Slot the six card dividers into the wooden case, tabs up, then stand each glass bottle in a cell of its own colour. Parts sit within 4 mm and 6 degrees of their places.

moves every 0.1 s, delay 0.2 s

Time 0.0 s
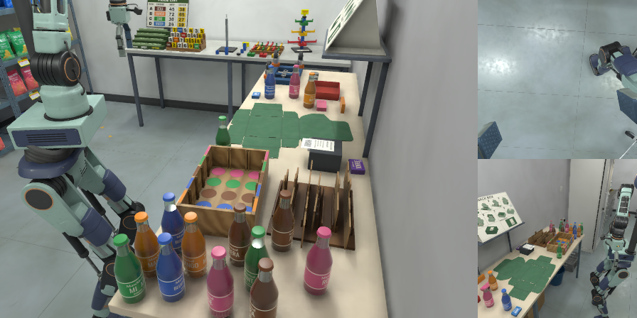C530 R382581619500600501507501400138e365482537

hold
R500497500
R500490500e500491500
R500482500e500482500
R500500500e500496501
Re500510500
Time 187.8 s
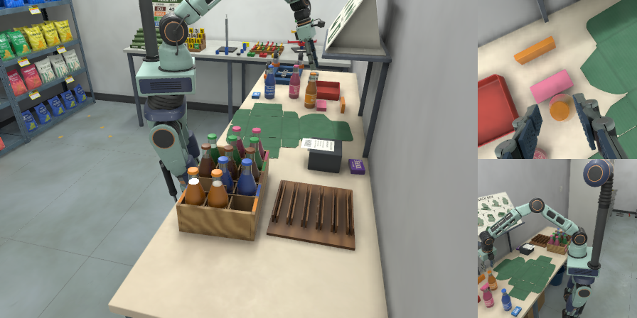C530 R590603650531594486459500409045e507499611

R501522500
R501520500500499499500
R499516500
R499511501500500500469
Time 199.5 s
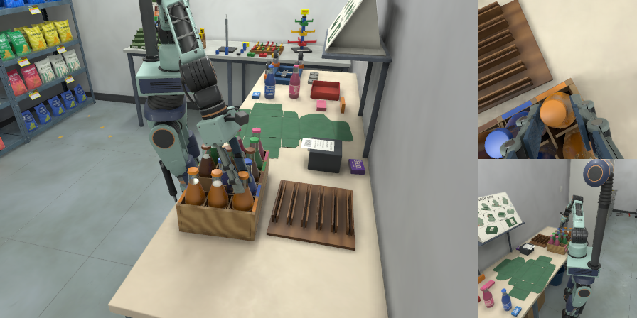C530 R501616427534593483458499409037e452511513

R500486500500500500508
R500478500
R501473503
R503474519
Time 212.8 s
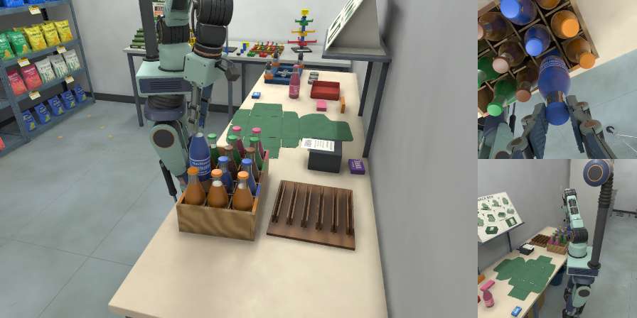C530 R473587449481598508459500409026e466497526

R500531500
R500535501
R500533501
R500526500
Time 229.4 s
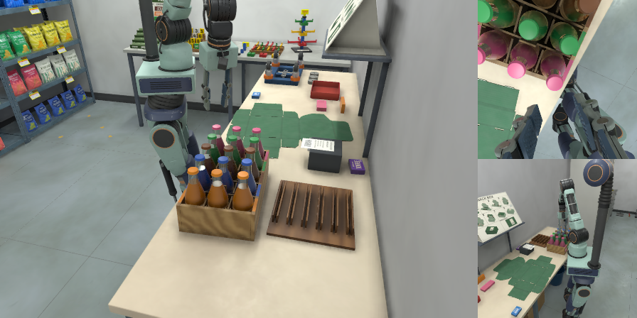C530 R482590497491598519410500456045e468476556

hold
hold
hold
hold
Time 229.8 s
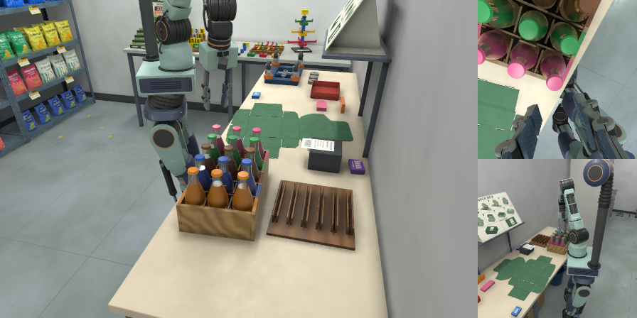C530 R482590497491598519410500456045e468476556

done
